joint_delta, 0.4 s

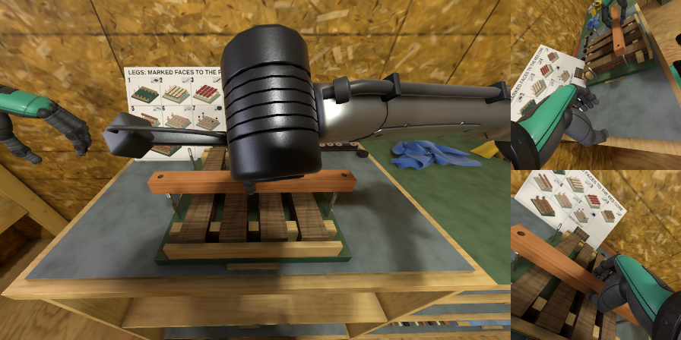R joints 116 28 -79 130 62 -103 94, 424 9 533, 19 -1 -98, 98 3 19, 26, tips 15 26 124, 22 67 125, 5 68 125, -12 69 121, -27 65 109. L joints 72 75 -26 90 111 -99 -44, 474 390 558, 0 0 -100, -44 90 0, 55, tips 15 -12 124, 21 -82 126, 4 -81 125, -13 -82 122, -28 -84 109. Torso joints 169. Base. Head 0 26. Camera 191 0 741, 78 0 -63, 0 -100 0

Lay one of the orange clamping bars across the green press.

R498503480508489511512485t502539482i499477491m500486494r500496499l500500500 L499500500500500501499499t500500500i500500500m500499500r500500500l500500500 B500500500
